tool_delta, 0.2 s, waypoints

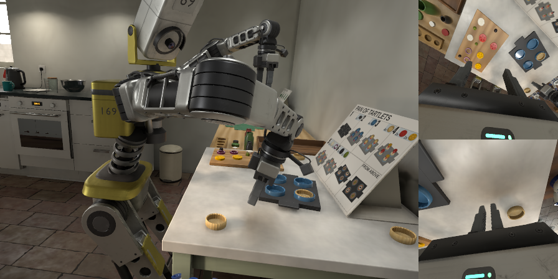R 128 310 621, -27 96 8, -27 1 -96, 12. L 211 50 1037, 0 100 0, 25 0 -97, 70. Base. Camera 362, 1 25 97, 100 -5 0

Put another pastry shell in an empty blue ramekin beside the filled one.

R470533509500492500500 L500500500500500500500 B500500500
